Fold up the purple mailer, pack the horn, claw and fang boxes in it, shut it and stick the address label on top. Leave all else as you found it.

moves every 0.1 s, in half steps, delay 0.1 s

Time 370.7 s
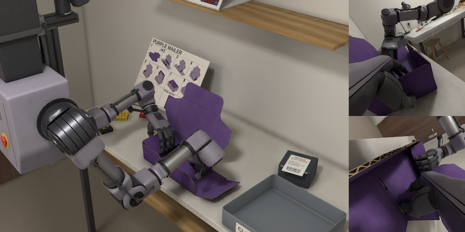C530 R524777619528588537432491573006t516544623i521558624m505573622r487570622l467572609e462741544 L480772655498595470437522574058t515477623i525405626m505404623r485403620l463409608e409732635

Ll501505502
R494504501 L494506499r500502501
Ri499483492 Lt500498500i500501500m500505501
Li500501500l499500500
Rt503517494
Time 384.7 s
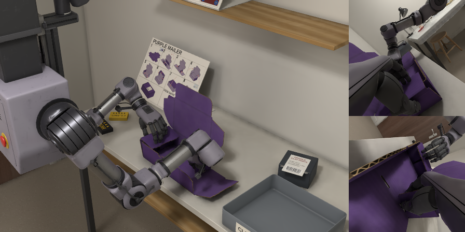C530 R524777620528588537432491572005t516546624i522559624m505573622r487570622l467572609e462741544 L477762653522596481441529575049t518491624i523429626m505425629r488435621l466426610e397741629

hold
L501522494
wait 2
Li501484500m500513497r500505500
Li501485501m500515497
Li501487501
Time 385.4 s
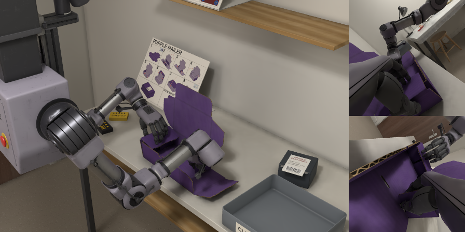C530 R524777620528588537432491572005t516546624i522559624m505573622r487570622l467572609e462741544 L478762652522596482440528575054t518493624i523421627m505426627r488437622l466426610e398741628

Li501494500m500514498r500502500
Li500495500r500503500
Li500495500r500504500
L499522496503498505500r500505500
Li500497500r501506499
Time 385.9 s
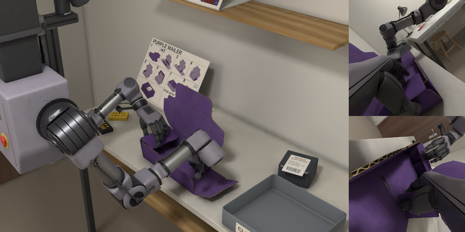C530 R524777620528588537432491572005t516546624i522559624m505573622r487570622l467572609e462741544 L478762652522596482440528575061t518494624i525408627m505427627r488439622l466426610e398741628

hold
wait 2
L494512501498498502500
L489504506494498499500
L486500509493500495500
L484500509493500493500i500496499r500499499
